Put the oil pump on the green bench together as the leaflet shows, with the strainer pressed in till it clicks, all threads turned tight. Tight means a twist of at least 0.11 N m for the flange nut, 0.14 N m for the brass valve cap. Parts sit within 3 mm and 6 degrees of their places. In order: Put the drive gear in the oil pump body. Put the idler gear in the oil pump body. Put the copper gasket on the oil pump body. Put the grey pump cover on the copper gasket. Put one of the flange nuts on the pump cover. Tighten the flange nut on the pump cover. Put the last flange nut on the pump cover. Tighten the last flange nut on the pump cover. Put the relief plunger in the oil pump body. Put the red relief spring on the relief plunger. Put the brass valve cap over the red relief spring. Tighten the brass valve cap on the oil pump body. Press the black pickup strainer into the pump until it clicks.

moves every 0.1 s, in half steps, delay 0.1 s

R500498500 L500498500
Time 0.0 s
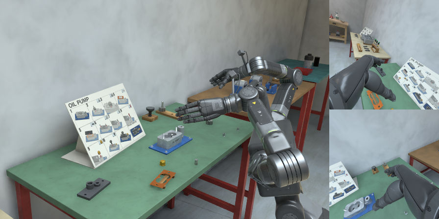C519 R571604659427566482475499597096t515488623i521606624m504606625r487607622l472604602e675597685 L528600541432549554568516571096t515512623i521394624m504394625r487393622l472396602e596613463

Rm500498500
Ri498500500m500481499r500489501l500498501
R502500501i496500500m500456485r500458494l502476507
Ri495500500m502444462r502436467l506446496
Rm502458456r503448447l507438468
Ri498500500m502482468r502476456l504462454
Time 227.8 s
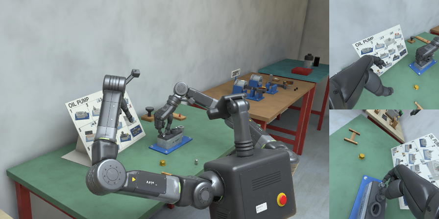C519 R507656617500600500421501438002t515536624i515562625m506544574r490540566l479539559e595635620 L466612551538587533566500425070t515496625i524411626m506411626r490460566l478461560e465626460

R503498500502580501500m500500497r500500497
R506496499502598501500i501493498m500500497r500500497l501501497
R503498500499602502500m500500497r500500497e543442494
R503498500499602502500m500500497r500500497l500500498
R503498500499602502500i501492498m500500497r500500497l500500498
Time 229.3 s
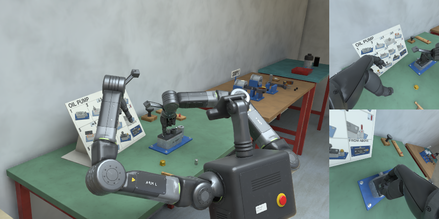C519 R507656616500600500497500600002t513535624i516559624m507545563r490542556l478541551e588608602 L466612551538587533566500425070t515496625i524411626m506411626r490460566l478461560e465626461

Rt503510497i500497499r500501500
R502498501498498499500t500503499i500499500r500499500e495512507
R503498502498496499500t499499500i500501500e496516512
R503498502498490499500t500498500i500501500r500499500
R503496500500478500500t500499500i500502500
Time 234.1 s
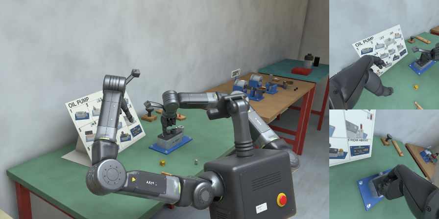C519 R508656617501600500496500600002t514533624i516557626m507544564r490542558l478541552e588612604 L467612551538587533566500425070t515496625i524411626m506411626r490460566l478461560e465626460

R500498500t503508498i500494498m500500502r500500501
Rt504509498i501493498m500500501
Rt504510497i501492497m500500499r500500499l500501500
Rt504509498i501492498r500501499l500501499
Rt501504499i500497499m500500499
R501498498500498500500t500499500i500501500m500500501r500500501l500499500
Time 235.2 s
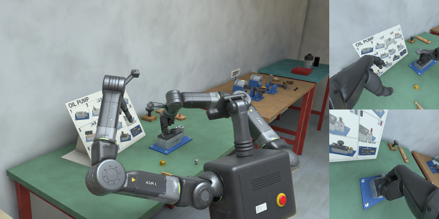C519 R507656617501600500471501596006t514531624i516560626m507545566r490542559l478540553e591612607 L466612551538587533566500425070t515496625i524411626m506411626r490460566l478461560e465626460

R503498500500384500500t500499500m500499504l501498503e566546559
R502502501499386502500t501500500m500500503r500498504l501498503
R503502500499390502500i500500499m500500502r500499503l500500502
R502502501500422503500m500500502r500500502l500500502
R502500501500464503500r500500502
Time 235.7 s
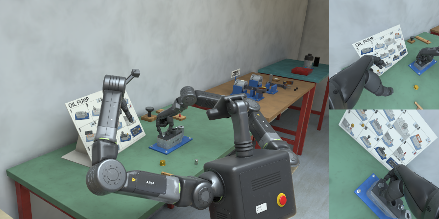C519 R507656617501600501404501529010t514529624i515565625m507544570r490540563l479539556e606625622 L466612551538587533566500425070t515496625i524411626m506411626r490460566l478461560e465626460

Rm499500502r500500502l500500502
Rm499500502r500500502
Rm500500502
R503498500m500500502l500500501
hold
R504496498
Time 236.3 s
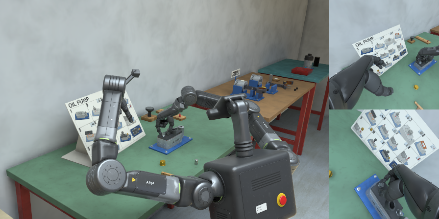C519 R507656617500600501402500521010t515528624i515565625m506543574r490540566l479539559e607628623 L467612551538587533566500425070t515496625i524411626m506411626r490460566l478461560e465626460

hold
R504498501
hold
hold
Rt500504500i500498500
R503498500500502500500t500505500i500496500
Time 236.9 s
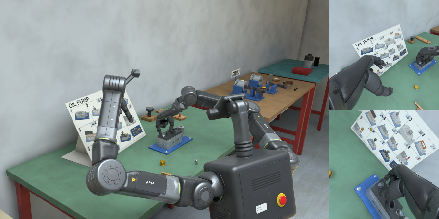C519 R508656617500600501402500521010t515528624i515565625m506543574r490540566l478539559e607628623 L467612551538587533566500425070t515496625i524411626m506411626r490460566l478461560e465626460

Rt500505500
R504496498500502500500t500505500i500496500
R504496498500504500500t500504500i500496500e500494497
R503498500500506500500t500504500i500501500e496488495
R503498500500508500500t500501500i500499500e498492496
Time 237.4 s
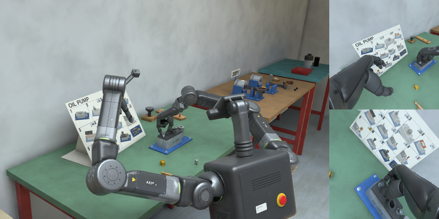C519 R508656617501600501403500523002t515535625i515561626m506544574r490540566l478539559e607627623 L466612551538587533566500425070t515496625i524411626m506411626r490460566l478461560e465626460

R503498500500518500500t501505498i501494498m500500499r500501499
R501498498500552500500t501509497i502489497m500500497r500500497l501501498
R502498497500588500500t501512496i502487496
R502498497500608500500i502489496m500500497r500500497l501501497e453442452
R502498497500612500500t503512496m500500497r500500497
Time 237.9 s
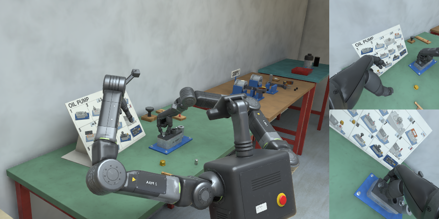C519 R508656617501600500417501556000t514536624i516559625m506544572r490540564l479539558e605621619 L467612551538587533566500425070t515496625i524411626m506411626r490460566l478461560e465626460

R501496496502614501500m500500497r500500497l500500498
R500496497502612501500t505511496m500500497r500500497l500500498
R500496497503576500500
R500496497501530498500t509511497i501493498m500500497r500501497l500501498
R501496498500506500500
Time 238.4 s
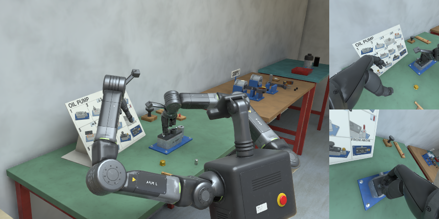C519 R508657617500600500494500600000t510538623i517556624m506544568r490540560l479540554e588613606 L466612551538587533566500425070t515496625i524411626m506411626r490460566l478461560e465626460

Rt510511497m500500497l500501498
Ri500493498m500500497r499501498l500501498
R498496499500498500500
R502496501500488500500
R506498502499478502500t510511496m500501499r500502499
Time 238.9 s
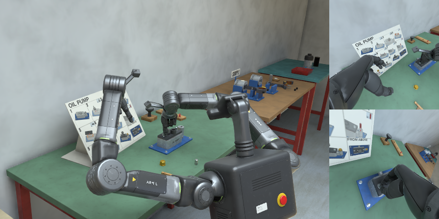C519 R508656617501600500497500600000t511538624i516556625m506544564r490541557l478541552e587613605 L467612551538587533566500425070t515496625i524411626m506411626r490460566l478461560e465626460

R508498503499482502500
hold
Rt505512496i500495498
hold
Rt503509497i500496498
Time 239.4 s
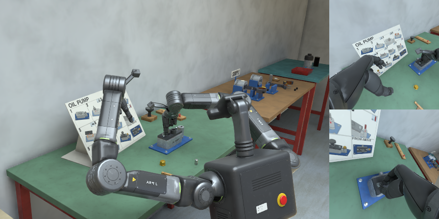C519 R509657617501600500487500599000t516538624i516555624m506545563r490543556l478542551e591613608 L467612551538587533566500425070t515496625i524411626m506411626r490460566l478461560e465626460

R496496499500508500500t501503499i500499499
R491496499500518500500t500499500i500501500
R491496499500508500500t501499500
R495494497499488502500t503499500i500501500
R500492500499450502500t504499500i500502500
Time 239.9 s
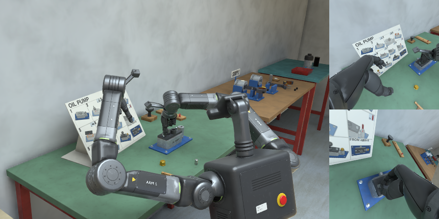C519 R508656617501600500492500600002t512534624i516557624m506545563r490543556l478542551e588614606 L466612551538587533566500425070t515496625i524411626m506411626r490460566l478461560e465626460

R502492501499414502500t504497500i499504500m500500501r500499501l500500501e561514549
R503494500500396500500t502497499i499506500m500499505r500498504e571526556
R504496498500392500500t501497500i499506501m500499504l501498505
R503498500500388500500i500503501m500499507r500499507l500499503
R503498500499390502500t499499501m500500504r500499505l501497504e536562543
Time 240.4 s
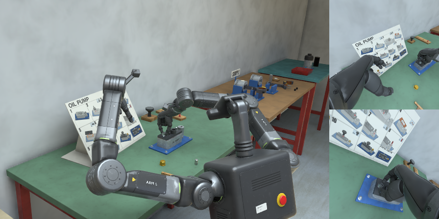C519 R508655617501600501423501564010t516529624i515564625m507544567r490541560l479540554e602619617 L467612551538587533566500425070t515496625i524411626m506411626r490460566l478461560e465626460

R503498500499390502500t499500500m500501504r500499504l501498503
R502500501499390502500m500500502r500500502
R500504500497390500500m500500502r500500502l500500502
R500504500497394500500m500500502e447542492
R501502498499428502500m500500502
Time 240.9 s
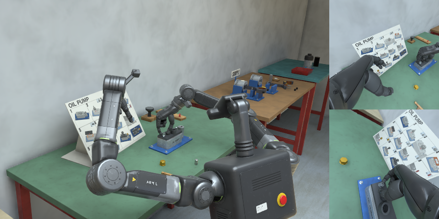C519 R507656617501600500404501472010t515529624i516564626m507544572r490540565l479538558e603634624 L467612551538587533566500425070t515496625i524411626m506411626r490460566l478461560e465626460

Rl500501501
R506498499i499500500m500500501
hold
hold
hold
hold
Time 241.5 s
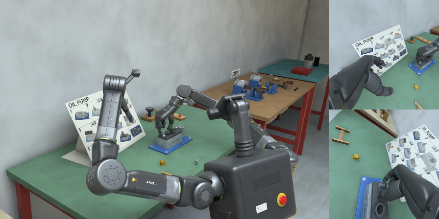C519 R508656617500600500412500452010t515529624i515565626m507544574r490540566l479539559e598637623 L467612551538587533566500425070t515496625i524411626m506411626r490460566l478461560e465626460

R502498501
Rt499499501
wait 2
Rt499498500
hold
R502498497500498500500t498497500
hold
R502496497502496501500
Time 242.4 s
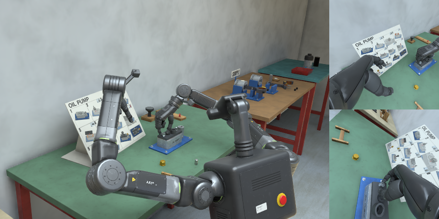C519 R507656617500600500413500451010t515529624i515565626m507544574r490540566l479539559e598637623 L466612551538587533566500425070t515496625i524411626m506411626r490460566l478461560e465626460

R503496500502504501500
R503498500500522500500
R504500501499528502500
R504498501499518502500
R503498500t500500499
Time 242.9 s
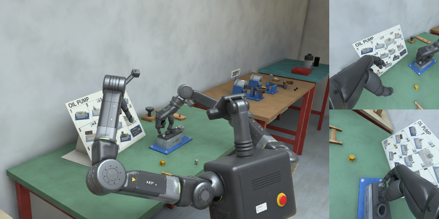C519 R507656617500600500407500462011t514528625i515565626m507544574r490540566l479539559e600636624 L467612551538587533566500425070t515496625i524411626m506411626r490460566l478461560e465626460

Rt501500500
hold
Rt501501500
Rt500501500
R505496496
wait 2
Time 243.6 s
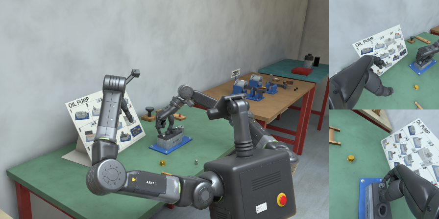C519 R507656616500600500407500463010t515529624i515565626m507544574r490540566l479539559e601636624 L467612551538587533566500425070t515496625i524411626m506411626r490460566l478461560e465626460

R503496500
hold
Rt500502500i500497500
R503498500500502500500t500505500i501494500
R500498500
R500498500500502500500t500505500i501494500
R503498500500502500500t500504500i500499500
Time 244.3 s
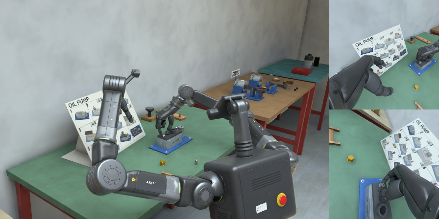C519 R507656617500600500407500464005t515532624i516561626m507544574r490540566l479539559e601636624 L467612551538587533566500425070t515496625i524411626m506411626r490460566l478461560e465626460

R504498501500504500500t500504500
R504498501500506500500t501503499i501494498
R503498500500508500500t501507497i502488496m500500498r500500498l500500498
R503498500500516500500t501510496i503484495m500500497r500500497l501500497
R503496500500546500500e519476501
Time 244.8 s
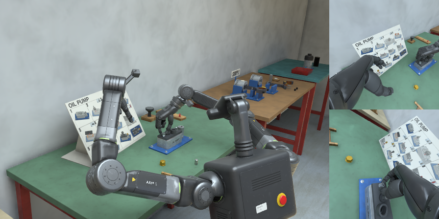C519 R507656617500600500405500468001t515535624i516559626m507544573r490540565l479539559e601636624 L467612551538587533566500425070t515496625i524411626m506411626r490460566l478461560e465626460

R506496499500578500500t501511497m500500497r500500497l501501497
R506496499500596500500i501487495m500500497r500500497
R506498499500600500500m500500497l500500498
R504498498500602500500t503510497m500500497r500500497l500500498e482438467
R503498500503602500500
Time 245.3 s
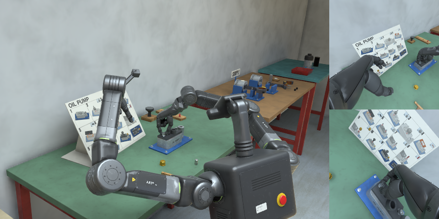C519 R507656617501600499405501532001t514535624i516558626m507544569r490540561l479540555e606626622 L467612551538587533566500425070t515496625i524411626m506411626r490460566l478461560e465626460

R504498501503602500500m500500497r500501497l500501498
R503496500500602500500e436456445
R503498500500602500500t502511496i502488496m500500497l500501498
R504496498501596498500r499501499
R504498498501564498500
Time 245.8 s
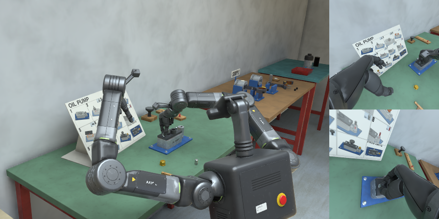C519 R507656617500600499468501595001t515534624i516557625m507544565r490541557l479541552e594614610 L467612551538587533566500425070t515496625i524411626m506411626r490460566l478461560e465626460

hold
R503496500502504501500m500501499r500501499l500501499
hold
hold
R503498500500498500500t502510497i501491497
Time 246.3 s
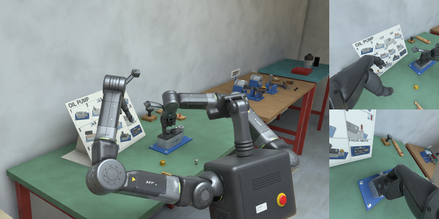C519 R507656617500600500496500600002t515534624i517557625m507545563r490542556l478542551e587613605 L467612551538587533566500425070t515496625i524411626m506411626r490460566l478461560e465626460

R503496500500496500500t501504499i500497499
R503496500500490500500t500499500i500501500
R503494500500478500500t500499500i500501500
R503492500499448502500t500498500i500501500e537500527
R503492500497420500500t500498500i500502500e560508543
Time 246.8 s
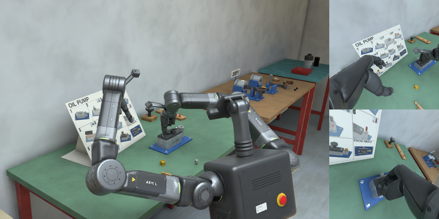C519 R507656617501600500484500599005t515532624i516559626m507545563r490542556l478542550e589613607 L466612551538587533566500425070t515496625i524411626m506411626r490460566l478461560e465626460

R504494501500404500500t500496500i499505500m500499501r500499501l500499501e565526554
R503496500500400500500t500496500i499506499m500500502r500499504
R503498500499398502500t500498500i499504499m500499504l501498505e551548549
R502498501499400502500m499499508r500499507l501499503
R503498500499400502500m499499504r500499505l501498506
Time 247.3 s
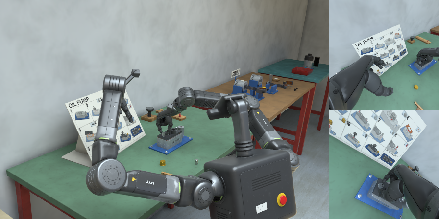C519 R507655617501600500414501552011t515528624i515565625m507544566r490541560l478540553e604620619 L466612551538587533566500425070t515496625i524411626m506411626r490460566l478461560e465626460

R501500498499400502500r500499504l500499504
R502500501499398502500m500500502r500500502l500499504
R502502501500398500500r500500502
R501502498500400500500
R502502497500406503500m500500502e431518476
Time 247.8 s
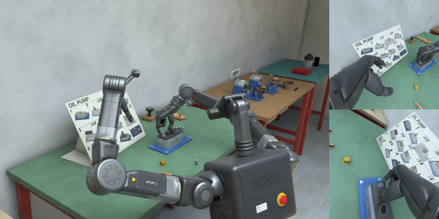C519 R507656617501600500406501465011t515528624i515565625m506543571r490540565l478539559e602635624 L466612551538587533566500425070t515496625i524411626m506411626r490460566l478461560e465626460

R502502497500438503500m500500502
Rm500500502
R504498501500496500500m500500502
hold
hold
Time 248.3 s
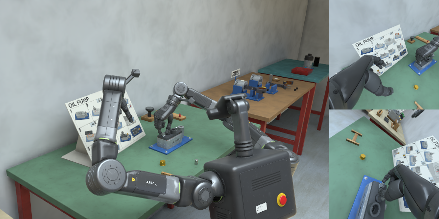C519 R507656616500600500425500434010t515530624i515565625m506543573r490540566l478539559e593637620 L467612551538587533566500425070t515496625i524411626m506411626r490460566l478461560e465626460

R502500501501502498500t500502500
Rt500504500i500497500
R504500501500502500500
R504500501502502501500t499503500
R503498500502504501500t499503500i500497500
